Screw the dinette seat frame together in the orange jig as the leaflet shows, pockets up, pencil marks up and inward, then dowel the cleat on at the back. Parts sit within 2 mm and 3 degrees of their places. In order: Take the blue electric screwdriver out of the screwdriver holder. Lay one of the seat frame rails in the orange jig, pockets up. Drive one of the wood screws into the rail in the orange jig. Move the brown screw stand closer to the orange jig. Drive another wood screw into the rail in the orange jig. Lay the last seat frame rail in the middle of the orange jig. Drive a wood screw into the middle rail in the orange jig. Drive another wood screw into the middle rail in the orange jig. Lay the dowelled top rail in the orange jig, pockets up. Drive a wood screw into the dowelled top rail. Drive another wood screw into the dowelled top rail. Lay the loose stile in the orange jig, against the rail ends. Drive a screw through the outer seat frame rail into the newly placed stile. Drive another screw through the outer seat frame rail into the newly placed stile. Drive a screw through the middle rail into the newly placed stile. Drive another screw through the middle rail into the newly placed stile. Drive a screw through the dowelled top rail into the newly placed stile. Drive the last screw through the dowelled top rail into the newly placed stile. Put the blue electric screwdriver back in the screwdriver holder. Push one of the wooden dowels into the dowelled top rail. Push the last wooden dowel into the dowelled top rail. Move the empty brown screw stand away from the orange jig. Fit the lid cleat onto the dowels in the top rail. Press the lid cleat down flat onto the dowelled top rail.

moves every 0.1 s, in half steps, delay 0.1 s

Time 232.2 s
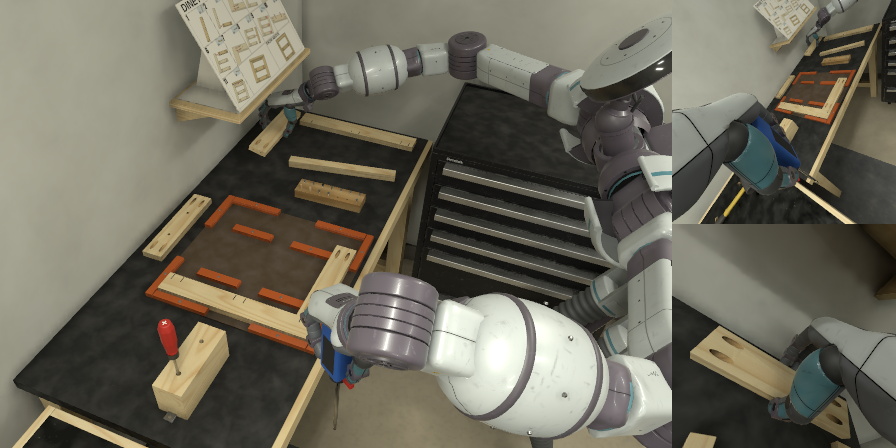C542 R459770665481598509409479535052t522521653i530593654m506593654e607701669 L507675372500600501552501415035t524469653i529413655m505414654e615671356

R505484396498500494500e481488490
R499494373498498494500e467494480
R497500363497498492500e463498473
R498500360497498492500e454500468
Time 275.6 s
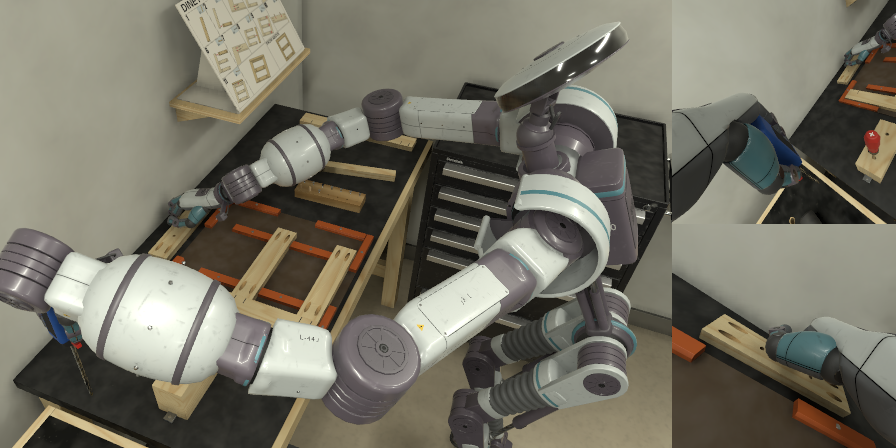C542 R408791561480598508408479533005t565604598i530628654m506630655e541718608 L396693399501600497564497423034t528469653i529412655m506416654e516671365

R503462497499500498500
R494456500498500494500i500502499
R491468499496500489500i500499500
R485472499493500481500
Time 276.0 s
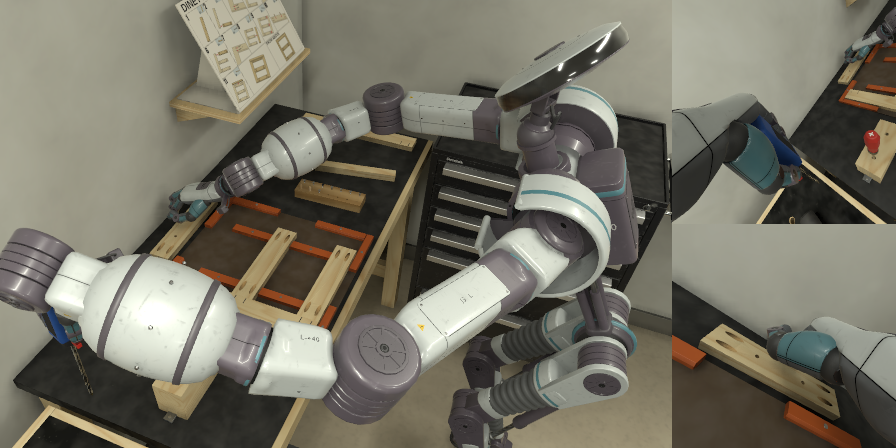C542 R408784561484598506407483534006t565604599i530629654m506630655e540714608 L397693399501600497564497423034t528469653i529412655m506416654e516671365

R480472499492500477500i500501500
R482476498492500477500
R489484498494500483500 L502498499500498500500
R494488500497500491500
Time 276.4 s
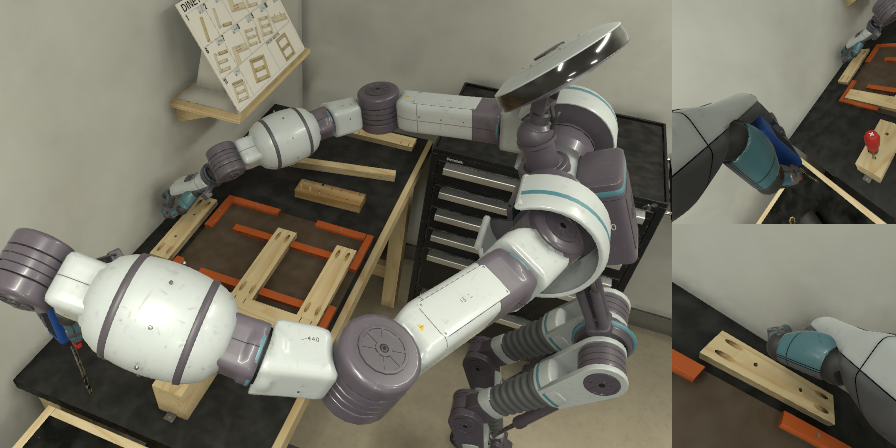C542 R405779560500600501406500534006t565604598i530629654m506630655e535710601 L396693399501600497565497424034t528469653i529412655m506416654e516671365

hold
L501496502
hold
Rt506489514i500496501m500498500
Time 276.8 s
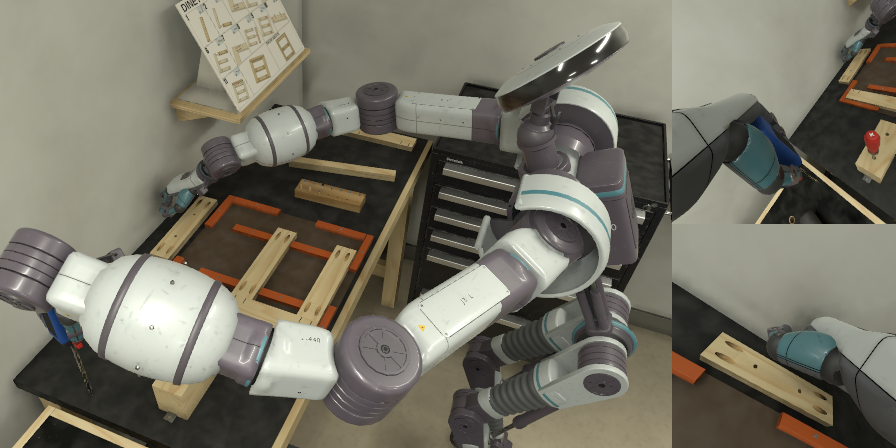C542 R405779560500600501406500534006t565604599i530629654m506630655e535709600 L397693399501600497565497424034t528469653i529412655m506416654e516671365

R498502501t500457540i500492501m500495500
R498504501t467423552i500490501m500491500
R498504501t451424540i500490500m500490500
R497504503t456450517i500490500m500489500
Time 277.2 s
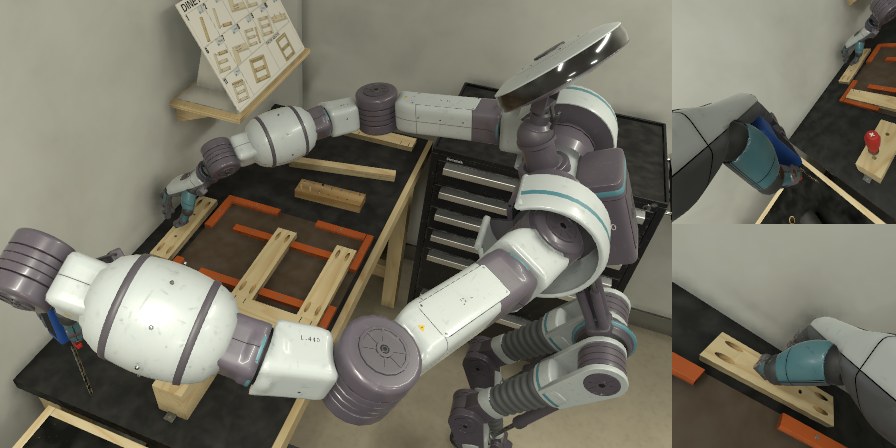C542 R404779560500600501406500534063t543537651i530618655m506622655e534710600 L396693399501600497565497424034t528469653i529412655m506416654e516671365

R497504503t479475502i500490500m500489500
R496504501498498501500t494488500i500490500m500489500e500496500
R496504501t499494500i500489500m500489500
R497504503t499501500i500496500m500489500
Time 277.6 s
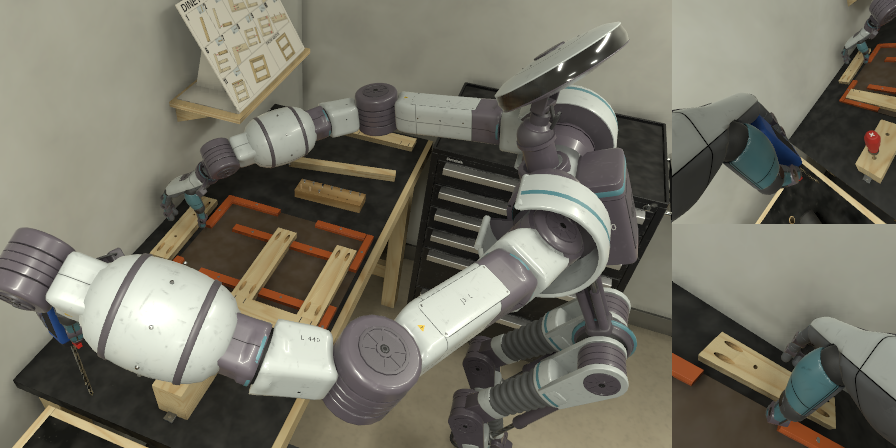C542 R403780561500600500406500533075t522512654i530605655m506608655e534709599 L396693399501600497565497424034t528469653i529412655m506416654e516671365

R491508503t500500499i500496500m500495500
R485510505t500501500i500497500m500496500
R487516505t500502500
R493522505t500507500i500496500m500496500
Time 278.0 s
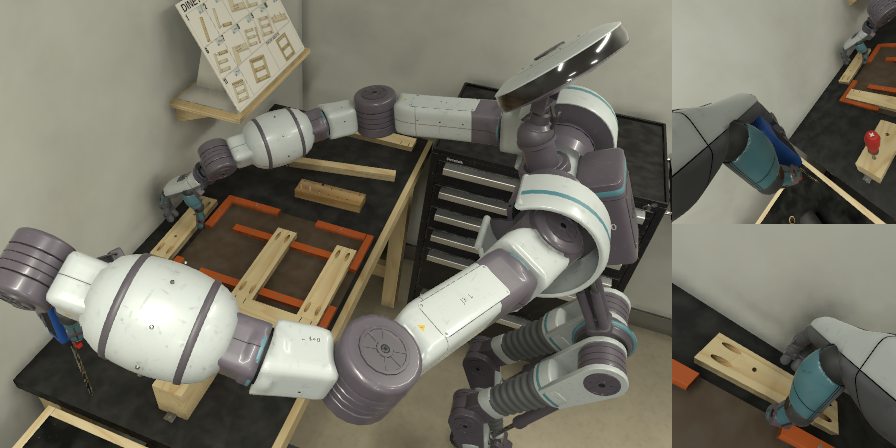C542 R401783562500600500406500533067t521514654i530600655m506601655e533711596 L396693399501600497565497424034t528469653i529412655m506416654e516671365

R497528503t500500499i500499500m500499500
R499528503t500500499m500499500
R500520500t500499500i500501500m500501500
hold
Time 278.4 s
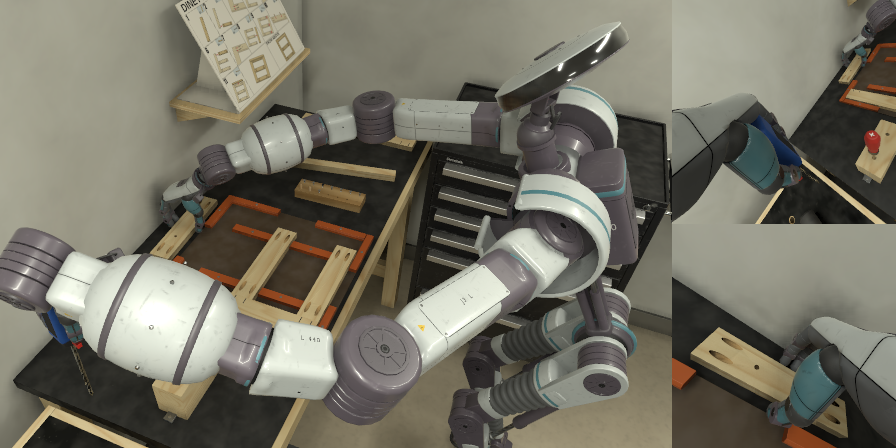C542 R401787562500600500406500533064t521515653i530599655m506600655e533713595 L397692399501600497565497424034t528469653i529412655m506416654e516671365

hold
hold
R498512501t500502500i500498500m500498500
R496512501i500499500m500499500
